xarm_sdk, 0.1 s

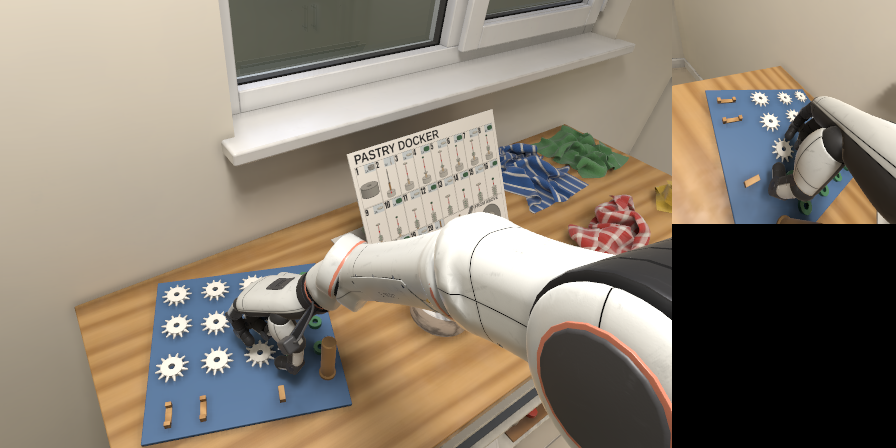R 612 138 44, -7 9 -99, 81 58 0, 32, tips 22 30 159, 22 103 161, 9 62 106, -14 57 94, -30 55 85. Base. Camera 165 193 725, 71 -28 -65, -33 -94 4
arm.set_servo_cartesian([611.6, 138.3, 44.4, -179.9, -6.3, 125.4])
arm.set_gripper_position(198)
arm.move_thumb(22.5, 29.7, 159.2)
arm.move_index(22.3, 103.3, 161.0)
arm.move_middle(8.7, 62.2, 105.7)
arm.move_ring(-14.2, 56.7, 94.2)
arm.move_little(-30.1, 55.1, 84.6)
base.move(0.0, 0.0, 0.0)

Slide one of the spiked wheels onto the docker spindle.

arm.set_servo_cartesian([618.5, 138.9, 38.8, -179.9, -6.3, 125.4])
arm.set_gripper_position(197)
arm.move_thumb(22.1, 29.8, 158.8)
arm.move_index(21.6, 103.3, 160.4)
arm.move_middle(8.7, 62.2, 105.8)
arm.move_ring(-14.3, 56.7, 94.2)
arm.move_little(-29.7, 55.1, 84.6)
base.move(-0.1, -0.2, 0.0)
